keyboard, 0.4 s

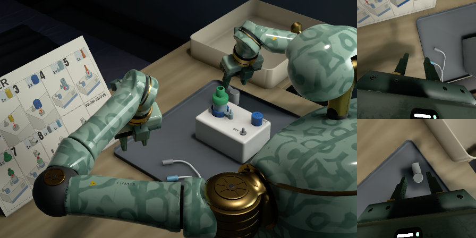R 140 976 1448, -15 92 35, 92 0 39, 50. L -129 908 1100, -12 94 31, 93 0 36, 40. Base. Camera 1053, -2 61 79, 100 2 0

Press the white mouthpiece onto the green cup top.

R> d1 f33 w1 q1
